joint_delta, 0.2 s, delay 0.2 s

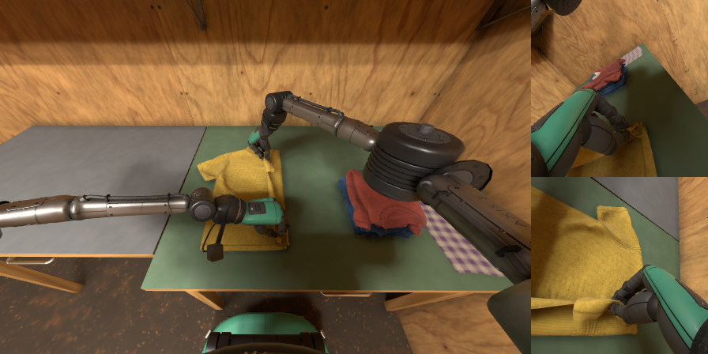R joints 88 3 -87 40 90 -64 -36, 639 2 860, 0 -30 -95, 36 89 -28, 0, tips 15 39 125, 21 53 126, 4 53 125, -13 47 122, -27 49 109. L joints 79 50 -103 120 92 -16 -25, 350 -40 842, -1 -38 -93, -17 91 -37, 0, tips 15 -33 124, 21 -47 125, 8 -47 125, -12 -47 122, -27 -49 110. Torso joints 242. Base. Head 0 40. Camera 139 0 1293, 68 0 -74, 0 -100 0

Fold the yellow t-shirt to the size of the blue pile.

R485421496393489505473500t504534483i498480491m501491495r500500500l500500500 L421530556485635497316500t504471487i498517492m498508495r500500500l500500500 B500500500
